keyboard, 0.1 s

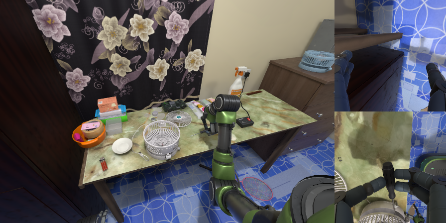R 214 544 542, -1 100 0, 33 1 -94, 11, tips 0 -15 129, 12 14 131, -12 13 130. L -318 915 213, -14 87 48, 23 50 -83, 126, tips 0 75 145, 12 -74 147, -12 -74 147. Camera 1354, 0 61 80, 100 0 0

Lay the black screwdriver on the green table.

R> d1 f16 x11
